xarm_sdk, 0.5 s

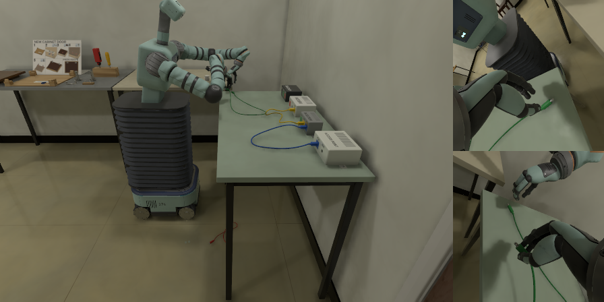R 442 46 886, 1 1 -100, 71 71 1, 8, tips 13 28 104, 20 49 105, 5 48 105. L 481 220 876, 14 4 -99, 89 42 14, 20, tips 13 -23 105, 20 -56 105, 5 -56 106. Base. Camera 427 -1546 1343, 1 87 -50, 100 -1 0
right.set_servo_cartesian([441.6, 46.5, 885.5, 179.5, 0.0, 135.1])
right.set_gripper_position(82)
right.move_thumb(12.8, 28.5, 104.1)
right.move_index(20.2, 49.4, 105.4)
right.move_middle(4.9, 48.3, 105.0)
left.set_servo_cartesian([481.3, 219.8, 875.8, 171.7, 1.1, 115.3])
left.set_gripper_position(208)
left.move_thumb(12.7, -23.3, 104.6)
left.move_index(20.1, -55.5, 105.1)
left.move_middle(5.2, -55.7, 105.5)
base.move(0.0, 0.0, 0.0)

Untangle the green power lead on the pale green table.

right.set_servo_cartesian([442.0, 46.6, 885.6, 179.7, 0.1, 135.2])
right.set_gripper_position(0)
right.move_thumb(12.8, 39.5, 101.1)
right.move_index(19.3, 44.5, 103.8)
right.move_middle(4.5, 43.1, 102.8)
left.set_servo_cartesian([482.0, 216.2, 854.0, 174.7, 0.9, 112.5])
left.set_gripper_position(204)
left.move_thumb(12.7, -23.4, 104.8)
left.move_index(20.1, -55.4, 105.1)
left.move_middle(5.2, -56.3, 104.9)
base.move(-0.1, 0.1, 0.0)
